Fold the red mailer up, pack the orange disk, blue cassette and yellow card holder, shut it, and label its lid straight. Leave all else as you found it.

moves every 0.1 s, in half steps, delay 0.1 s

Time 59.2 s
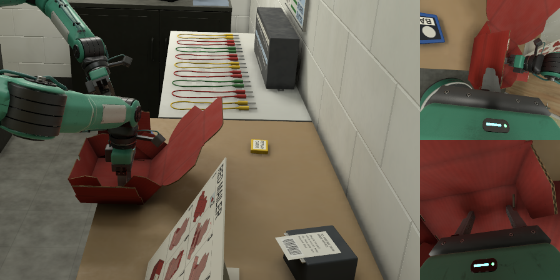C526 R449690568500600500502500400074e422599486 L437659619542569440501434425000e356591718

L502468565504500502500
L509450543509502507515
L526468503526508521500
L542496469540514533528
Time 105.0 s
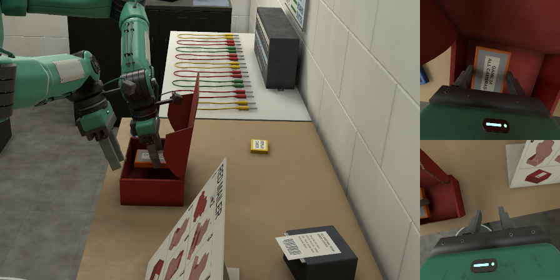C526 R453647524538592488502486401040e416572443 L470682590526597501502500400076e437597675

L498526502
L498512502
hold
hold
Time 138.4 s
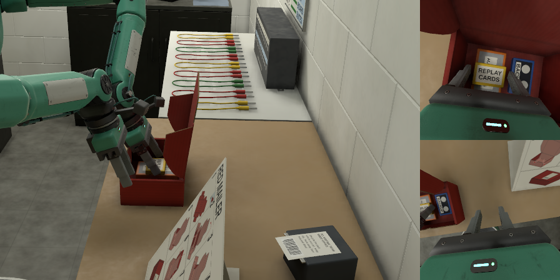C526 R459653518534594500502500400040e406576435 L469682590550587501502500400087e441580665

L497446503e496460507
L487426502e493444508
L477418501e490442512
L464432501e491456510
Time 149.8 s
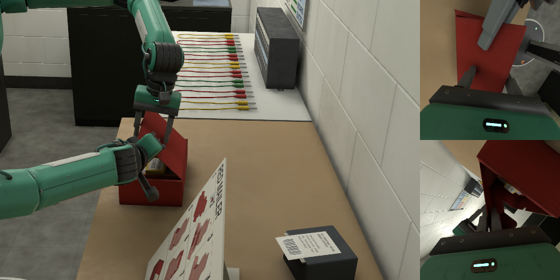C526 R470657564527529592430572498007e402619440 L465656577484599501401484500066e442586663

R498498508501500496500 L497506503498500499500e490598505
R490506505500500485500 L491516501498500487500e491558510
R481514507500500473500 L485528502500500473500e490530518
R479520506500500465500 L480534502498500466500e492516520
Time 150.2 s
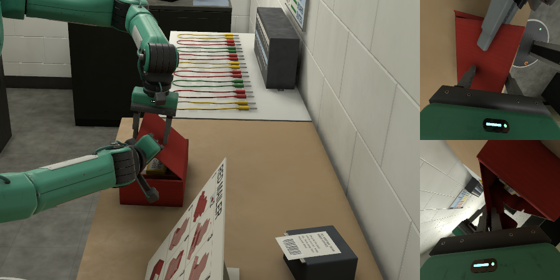C526 R468659565530526592438579498007e399623440 L464659577495600501400495500066e440599666

R479524506502498461500 L481538500499502464500e486548519
R481524507501498463500 L484538499499502464500e468616509
R483522507500500466500 L487532500498500472500e458634502
R489512507500500479500 L487518500499500496500e466594494
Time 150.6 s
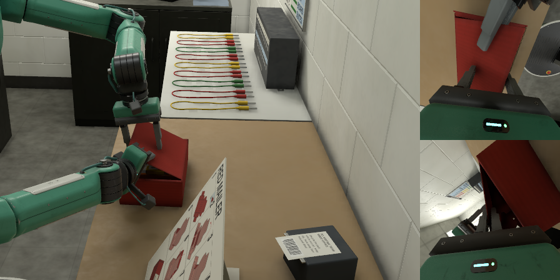C526 R465664565536517592463593497007e387638443 L461666577521598500402521500066e434617669

R493502502502500494507 L484504499500502521512e487542488
R491496487e480510498 L484498499498502533500
R485492468e464508489 L489496501499500531507
R480490456e456500480 L489498501500500521500
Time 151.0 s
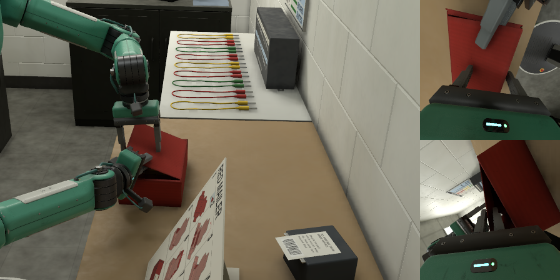C526 R463664561536515592465594498015e382641442 L459665577504600500400504501085e433622666

R477486451e452498479 L493500502
R476468449e453488475
R476452449501500498507
R481448461
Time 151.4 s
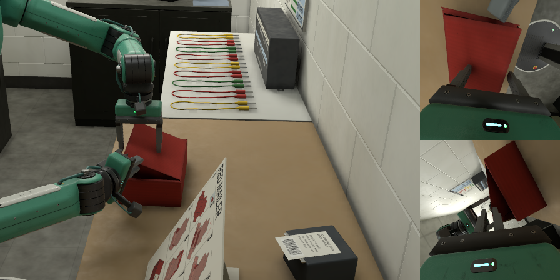C526 R458658549536515592465594498016e372637435 L458665577501600500400501501085e433622666

R487450473500498500514 L495504503501500504500
R493470488 L493510502500500513500
R497488497500500500500 L493518504500500521500
L493524504501500517500
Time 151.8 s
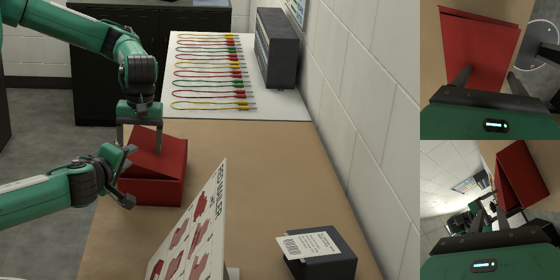C526 R457651545536516592465594498030e370631432 L458667577493600500400493501085e432623665

L495526503
L495524503
L497518503
L497512503
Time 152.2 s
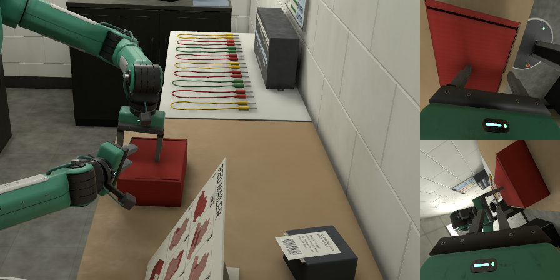C526 R457651545536515592465594498030e370631432 L457671577491600500400491501085e432625665

hold
hold
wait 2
R499498504
hold
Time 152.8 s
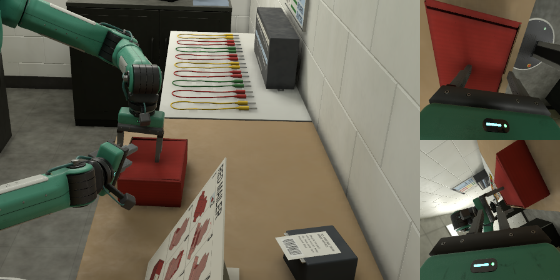C526 R457651546536515592465594498030e370631432 L457671577492600500400492501085e432625665

hold
R499498502
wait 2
R485504502485492502497 L497486503
R470512501468484503491 L499460504501500504488
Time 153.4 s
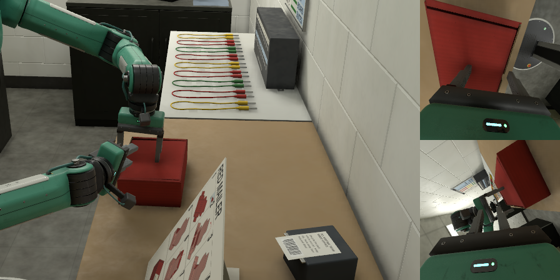C526 R456652546533520592465593493027e372628430 L457670577491600500400491501085e432625665

R457516497451476502500e542424477 L504430507
R447520494441470503494e543438488 L506410514499500502473
R445524489434468505500e546458500 L511408524e518440516
R445524487434468505495e553478512 L516420530500500500479e521416527
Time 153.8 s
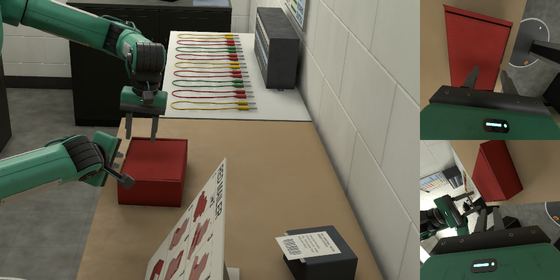C526 R446656544514557581469580449015e381615427 L459653580490599500401490501046e435615667

R447522488434468505500 L516434530e518412529
R448520486432468504497 L513450525e509432524
R446518484432466504500 L506472514e505460510
R448514484436468505495 Le502488501
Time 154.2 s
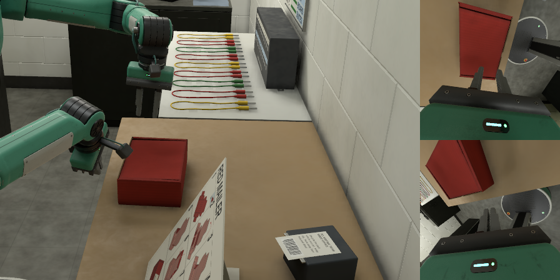C526 R435661541497589545485544411004e395613433 L462642584490599500401490501030e438600672

R456510486446472504500 L498498501
R467506492459478504500
R480504496476488503500
hold
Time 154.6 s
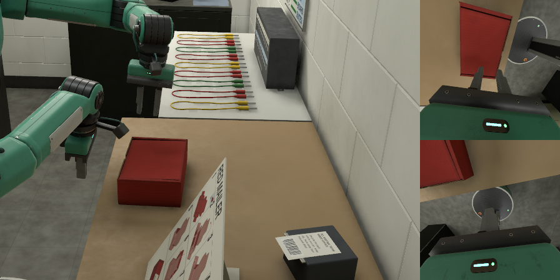C526 R428663538490598514498514401000e407615441 L462642585490599500401490501030e438601672

hold
hold
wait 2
R497498503
R495500503
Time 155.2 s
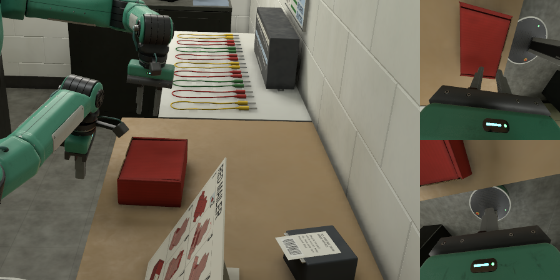C526 R428663538490598514499514401000e407615442 L462642584490599500401490501030e438601672

R495500503
hold
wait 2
L497500497498502501500
L493504488491508503500e500500500
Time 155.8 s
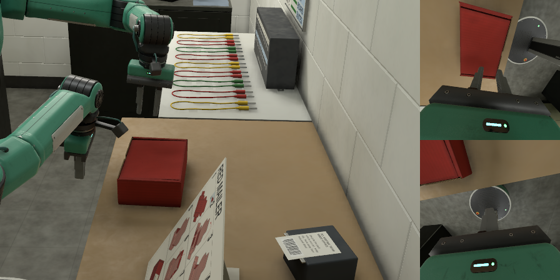C526 R428663538490598514499514401000e407615442 L462642584490599500401490501030e438601672

L488506478484516505500e499500502
L484508470479522506500e499500502
L483510461473526506500e499500502
L479506452467528506500e499500504
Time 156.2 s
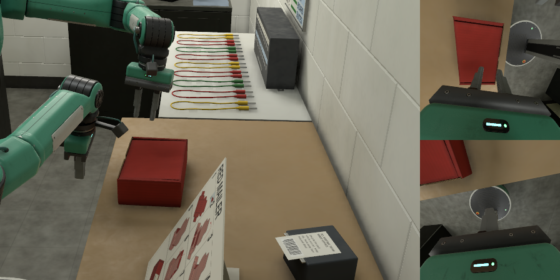C526 R428663538490598514499514401000e407615442 L460644578485598489402487516030e438600672

L477504445458532506500e499500504
L479502439453534504500e498498506
L483496434448532499500e498498508
L486488431443530495500e498498508
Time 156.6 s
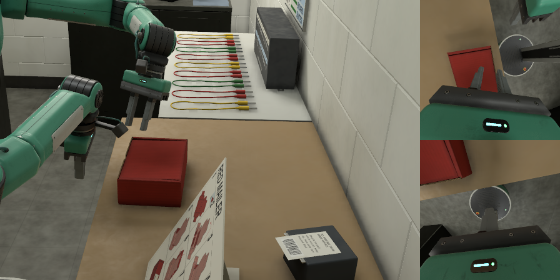C526 R428663538490598514499514401000e407615442 L456645565476590463410493543030e437600673

L493482433440526490500e498498508
L505476435438520483500e497500510
L516472440438512477500e497500510
L531470447440504471500e497498510
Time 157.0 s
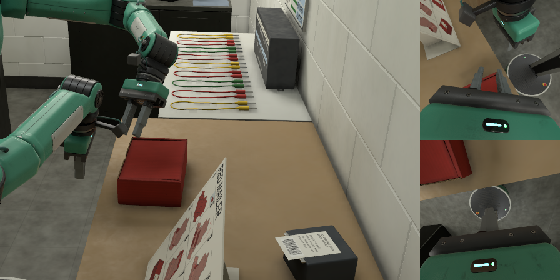C526 R428663538490598514499514401000e407615442 L456641550474569432420524555030e437599675

L549468456444494466500e498498508
L563472471451486462500e495504511
L576478486459478456500e495506511
L584486501470470455500e498500508
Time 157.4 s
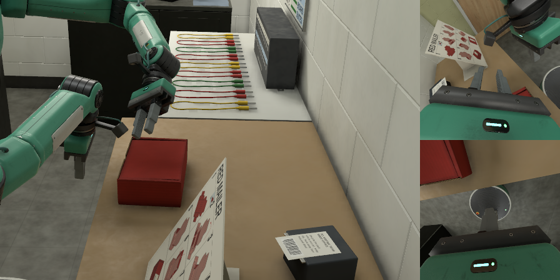C526 R428663538490598514499514401000e407615442 L468635541494541409430563534030e436598677

L590494515479464454500e498500508
L592500528489462455500e495504509
L590508542498460458500e495504509
L585516551505460462500e499500504
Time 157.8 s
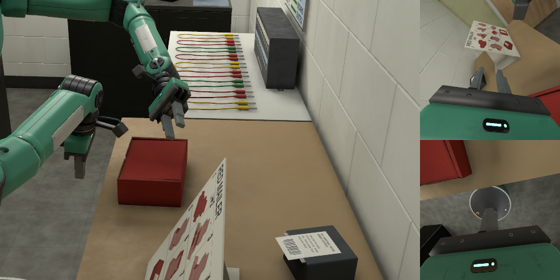C526 R428663538490598514499514401000e407615442 L488635545530525408451587508030e435597679

L577522557512462466500e499500504
L567522560517464472500e499498504
L556522561520468477500e499500502
L544522555520472481500e499502502
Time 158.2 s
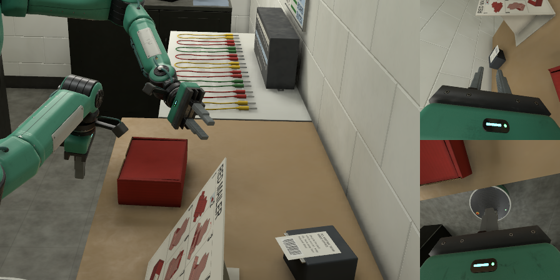C526 R428663538490598514499514401000e407615442 L505640557559524423471595507030e435597681

L535520550517476484500e500500500
L524514539514482490500e500500500
L515508527511488493500e501502498
L506504514507494496500e501502498
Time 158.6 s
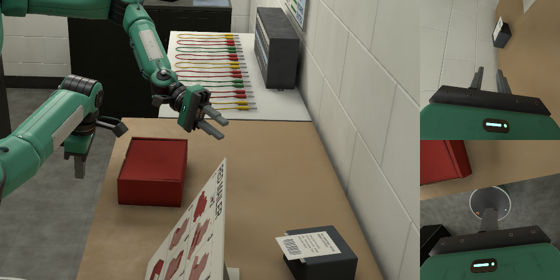C526 R428663538490598514499514401000e407615442 L512644567573525437479597515030e435597681

L502500507e501502498
Le501502498
hold
hold
B500499500
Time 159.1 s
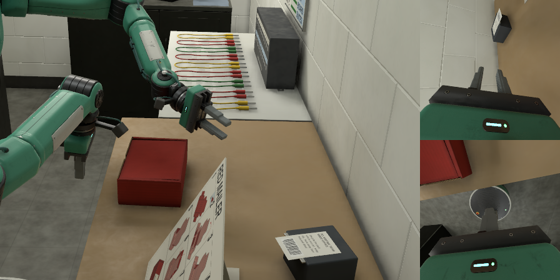C526 R428663538490598514499514401000e407615442 L513645568574526439480597517030e435596681

B502493500
B506481500
B510469500
B514458500
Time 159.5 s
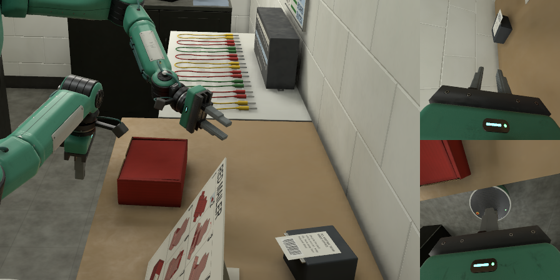C526 R429663534490599513499513401000e410615434 L515644565574526438480597516030e437597674

B516450500
B518444500
B519442500
B519442500
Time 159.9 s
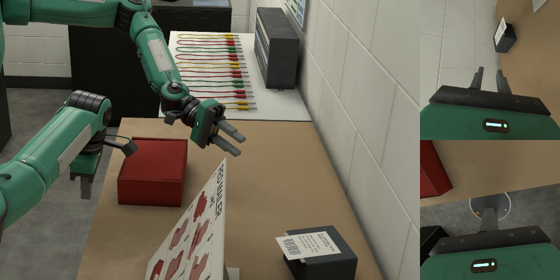C526 R438663510490598514499514401000e418615411 L523645540574526438480597517030e446597650

B518443500
B516448500
B514455499
B511466499
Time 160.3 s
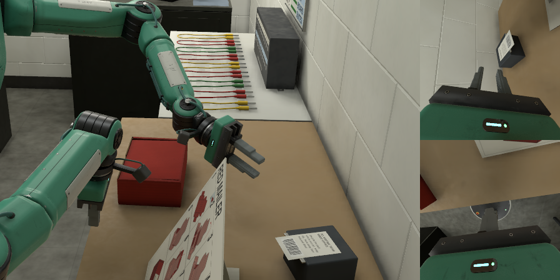C526 R446664486490598514499514401000e426615388 L532645516574526439480596517030e454596628

B508477500
B504490500
hold
hold
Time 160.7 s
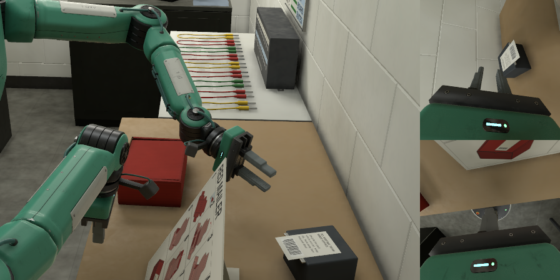C526 R450663478490598514499514401000e429616383 L535645508574526438480596517030e457597622

hold
hold
hold
hold
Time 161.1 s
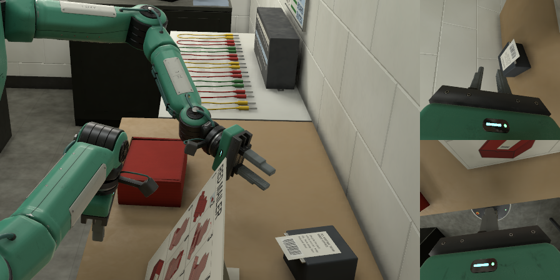C526 R449663479490598514499514401000e428615382 L535645509574526438480597517030e457596622

hold
L497516491
L496538478
L496554465
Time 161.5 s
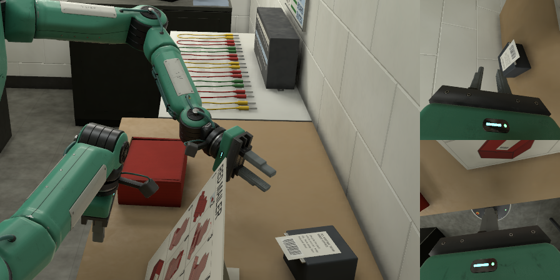C526 R449663479490598514499514401000e428615382 L535648507574526438480597517030e457600619

L497560463
L495554467498502499500
L496544474
L498522487e500520479
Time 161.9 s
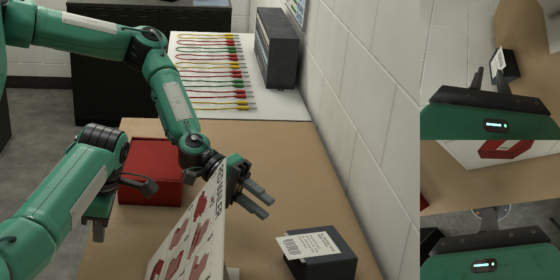C526 R449663479490598514499514401000e428615382 L535660499574526438480597516030e457613612

L497506497
hold
hold
hold
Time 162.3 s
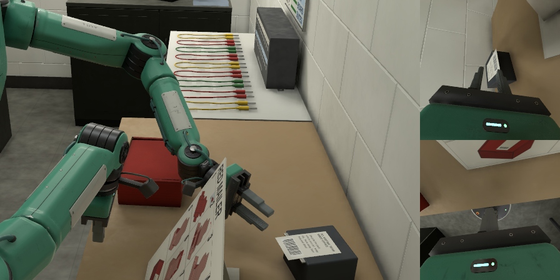C526 R449663479490598514499514401000e428615382 L534662498574526438480597516030e457613611

hold
L498496501
hold
L498496501
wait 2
L503514497497500497500
L507532492496500493500
L509536490495500494500
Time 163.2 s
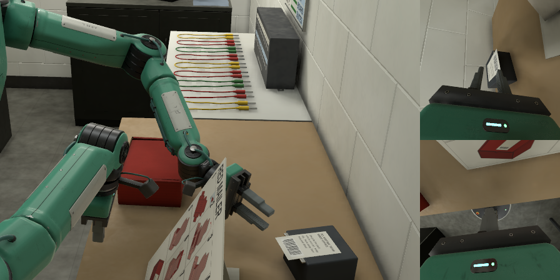C526 R449663479490598514499514401000e428615382 L535665497574524437482597515030e455619609

L512524487497500497500
L515514486499500498500
L517506484
L518500482
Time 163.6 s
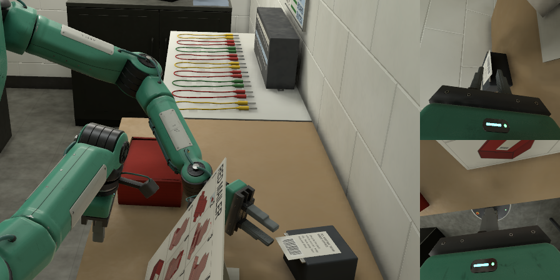C526 R449663479490598514499514401000e428615382 L539670494575521437484598514030e454625604

L519498485
L511496491
hold
hold
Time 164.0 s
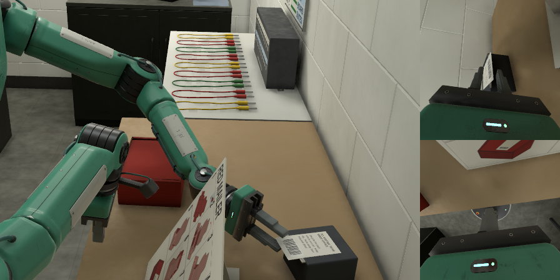C526 R449663479490598514499514401000e428615382 L542670491575521437484598513030e454626600

L498498501500500500470
L498498501
hold
hold
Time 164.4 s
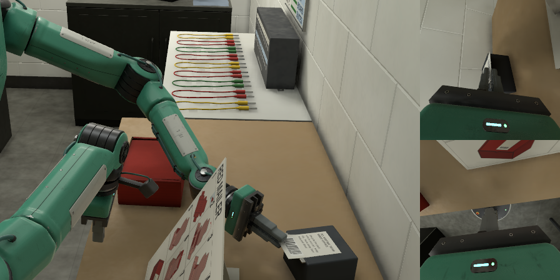C526 R449663479490598514499514401000e428615382 L542670491575521437484598514000e454626600

hold
hold
L497496503
L496482505
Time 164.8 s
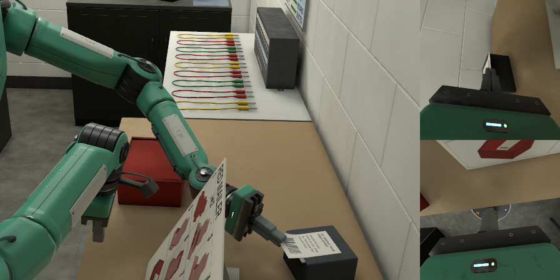C526 R449663479490598514499514401000e428615382 L542670491575521437484598513000e454626600

L494464506
L486446510e517450520
L485434514e520438523
L486432512
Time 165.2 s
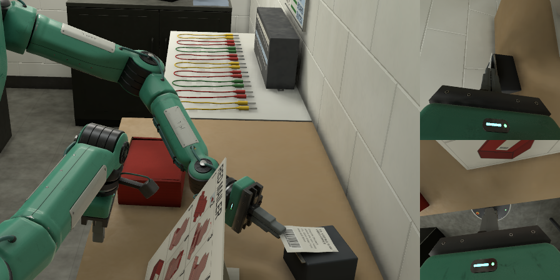C526 R449663479490598514499514401000e428615382 L540662492575521437484598513000e457616605

L488442511
L491466508
L494486505
L498496501
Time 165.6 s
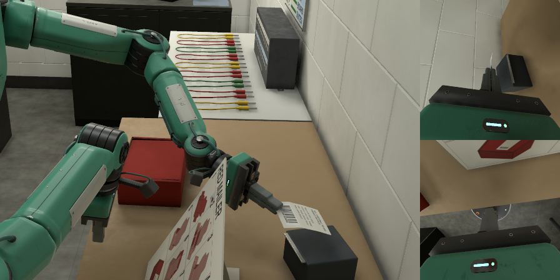C526 R449663479490598514499514401000e428615382 L538652494575521437484598514000e459609608

hold
L496496505
L481496521
L464494543500502500500
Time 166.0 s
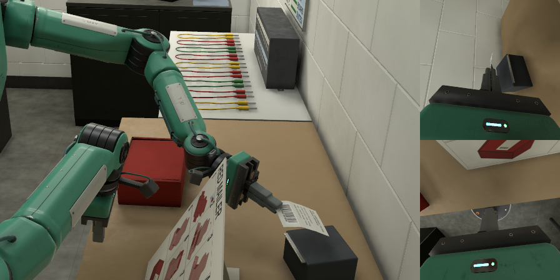C526 R449663479490598514499514401000e428615382 L538652495575521437484598514000e458609610

L446490567498506499500
L433488584498508499500e463492595
L427488588500508500500
L427488588500506500500
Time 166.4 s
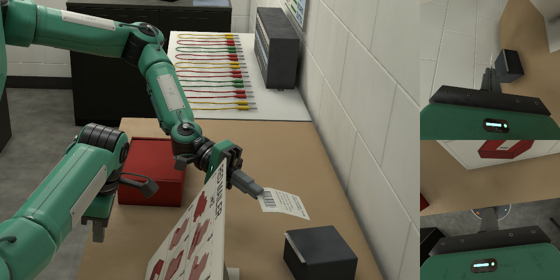C526 R449663479490598514499514401000e428616382 L526650510572521434485598514000e450606630

L425490588500508500500
R501498504 L424492585500508500500
R506490529 L421494587500508500500
R513482558502500499500 L420496584498508499500e416498583
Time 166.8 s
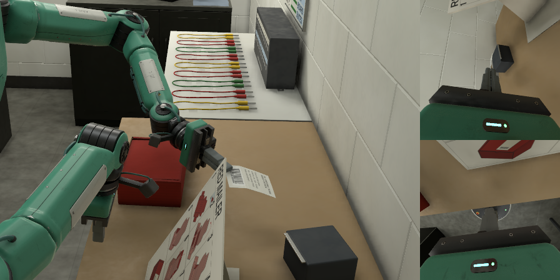C526 R450663480490598514498514401000e431616384 L510648529569521430485598515000e435606651

R523474589505500497500 L419496582498508499500e407502578
R530470607505500497500 L417498579500508500500e398508573
R535472617505500497500 L413502578500510500500e387510570
R534476613505500497500 L415502572498510499500
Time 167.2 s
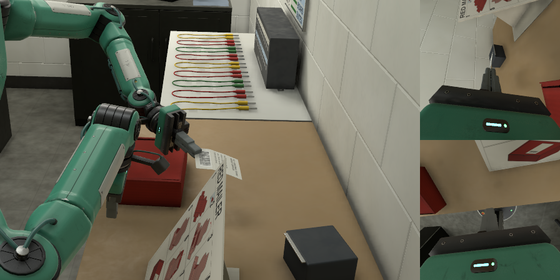C526 R456658500491598517499517401000e447620403 L492648547565521427486598515000e412606668

R532486593 L429500560500506500500
R527496569504502499500 L445500544500506500500e424502529
R527498556505502497500 L452498533e435502520
R527498554505500497500 L454502534500504500500e438496519
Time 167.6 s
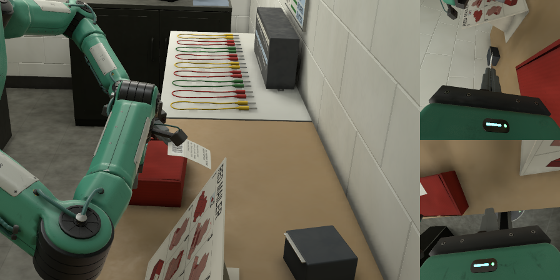C526 R463655520492598520498520402000e455621420 L478649560561521423487598516000e393607676

R527500556 L453500536501504498500e450474518
R528504559502500499500 L453500538501504498500e466454517
R527504556 L452498533500506500500
R527504554505500497500 L447502538500506500500
